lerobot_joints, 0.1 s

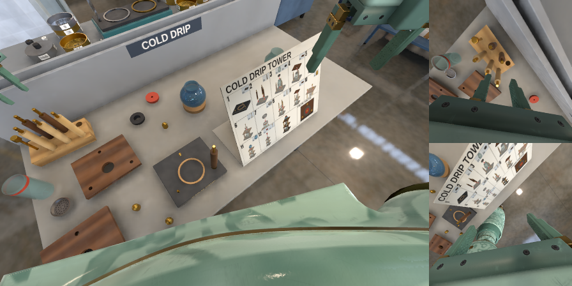R joints 124 72 -84 129 -117 136 19, 350 -306 1100, 0 0 -100, -18 -98 0, 110. L joints 114 45 -120 55 -98 96 -144, 603 435 956, -1 -2 -100, 86 -51 0, 40. Torso joints 280. Base. Camera 152 -15 1295, 45 -11 -89, -24 -97 0
{"right_j1.pos": 124.2, "right_j2.pos": 72.2, "right_j3.pos": -84.4, "right_j4.pos": 128.6, "right_j5.pos": -116.9, "right_j6.pos": 136.3, "right_j7.pos": 19.5, "right_grip.pos": 100, "left_j1.pos": 114.5, "left_j2.pos": 44.6, "left_j3.pos": -120.3, "left_j4.pos": 55.5, "left_j5.pos": -98.0, "left_j6.pos": 96.1, "left_j7.pos": -143.7, "left_grip.pos": 37, "t1.pos": 279.9, "forward.pos": 0.0, "left.pos": 0.0, "turn_left.pos": 0.0}

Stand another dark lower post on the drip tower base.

{"right_j1.pos": 124.2, "right_j2.pos": 72.3, "right_j3.pos": -84.5, "right_j4.pos": 128.6, "right_j5.pos": -116.8, "right_j6.pos": 136.3, "right_j7.pos": 19.4, "right_grip.pos": 100, "left_j1.pos": 109.0, "left_j2.pos": 43.2, "left_j3.pos": -119.1, "left_j4.pos": 49.7, "left_j5.pos": -97.1, "left_j6.pos": 91.8, "left_j7.pos": -143.2, "left_grip.pos": 37, "t1.pos": 279.9, "forward.pos": -0.1, "left.pos": 0.1, "turn_left.pos": 0.0}
